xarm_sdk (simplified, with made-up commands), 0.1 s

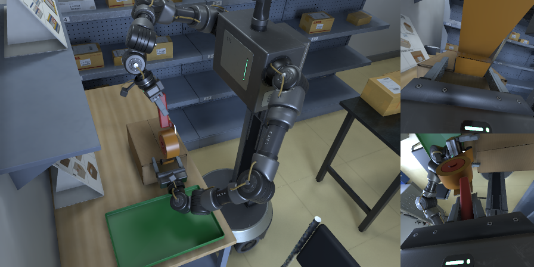R 479 89 375, -37 32 -87, -6 -94 -33, 22. L 484 105 140, -7 -98 20, -100 7 0, 84. Base. Camera 807 938 1123, -36 -63 -68, -89 45 6
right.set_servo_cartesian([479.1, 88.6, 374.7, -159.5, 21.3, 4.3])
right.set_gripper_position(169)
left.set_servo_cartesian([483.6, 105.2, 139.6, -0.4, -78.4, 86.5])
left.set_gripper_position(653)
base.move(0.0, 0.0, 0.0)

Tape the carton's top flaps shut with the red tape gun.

right.set_servo_cartesian([480.3, 93.8, 344.5, -160.3, 21.4, 4.0])
right.set_gripper_position(0)
left.set_servo_cartesian([483.4, 107.4, 133.2, 0.8, -79.2, 85.4])
left.set_gripper_position(655)
base.move(-0.1, 0.0, 0.0)
